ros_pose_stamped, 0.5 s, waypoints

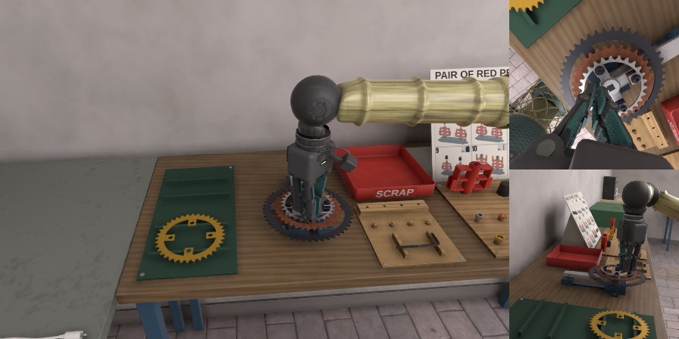R 645 -13 95, 0 0 -100, 50 -87 0, 8. Camera 119 229 558, 81 -20 -55, -25 -97 -2
pose: {position: {x: 0.6453, y: -0.0127, z: 0.0953}, orientation: {x: -0.966, y: -0.258, z: 0.001, w: 0.000}}
gripper: {position: 0.0076}

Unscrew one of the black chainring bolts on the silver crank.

pose: {position: {x: 0.6488, y: -0.0189, z: 0.0960}, orientation: {x: -1.000, y: -0.027, z: -0.001, w: 0.000}}
gripper: {position: 0.0226}
